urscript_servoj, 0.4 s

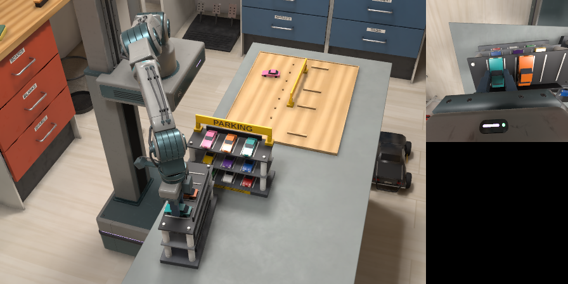R joints 70 61 20 51 -18 71 -60, 384 -609 993, 1 0 -100, -11 99 0, 28. Torso joints 589. Base. Camera 801 -1412 2041, -26 69 -67, 95 32 -4
servoj([1.2238, 1.0580, 0.3472, 0.8814, -0.3148, 1.2391, -1.0510])
rq_move(190)
set_torso([0.589])
set_base([0.000, 0.000, 0.0000])

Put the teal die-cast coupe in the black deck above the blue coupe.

servoj([1.2237, 1.0593, 0.3471, 0.8792, -0.3147, 1.2401, -1.0516])
rq_move(158)
